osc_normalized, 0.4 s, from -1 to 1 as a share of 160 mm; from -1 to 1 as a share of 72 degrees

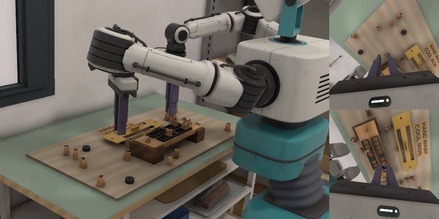R 444 2 128, -1 -1 -100, 92 -38 0, 15. L 437 243 120, 0 -1 -100, 90 -44 1, 24. Base. Camera -451 1110 615, 61 -73 -32, -75 -66 8

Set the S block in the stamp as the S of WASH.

[-0.068, 0.460, -0.063, 0.001, 0.001, 0.329, 0.88, -0.003, 0.223, -0.022, 0.000, -0.002, 0.109, 0.62, 0.000, 0.000, 0.000]
